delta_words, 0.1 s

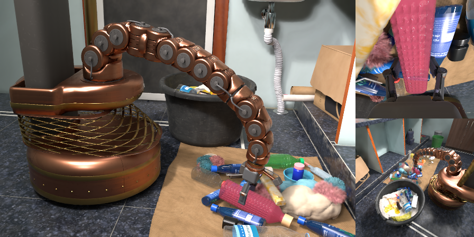R 271 737 1119, -12 99 8, -57 0 -82, 65. Camera 808, 1 36 93, 100 -2 0

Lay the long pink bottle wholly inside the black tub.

R left 18 up 12 away 12 tipaway 1 tipleft 2 close 4
